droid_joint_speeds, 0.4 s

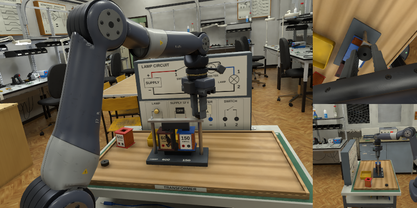R joints 23 30 66 0 84 -167, 508 -189 1039, 0 0 -100, -59 -81 0, 27. Torso joints 440. Camera -216 -352 1294, 88 38 -27, 37 -92 -10

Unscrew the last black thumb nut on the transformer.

[0.00, 0.01, 0.00, 0.00, 0.00, 0.89, 0.61, 0.000]
